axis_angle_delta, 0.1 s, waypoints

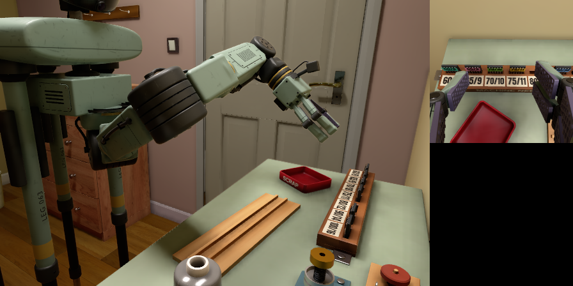R 736 140 1070, 76 -13 -64, -17 -99 0, 77. Base. Camera 734 -570 1226, -35 89 -29, 93 37 1

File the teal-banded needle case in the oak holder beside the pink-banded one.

position: -0.3 -0.9 1.1; rotation: 0.11 0.97 -0.20 3.3; gripper: 10.8
base: 0.0 0.0 0.0
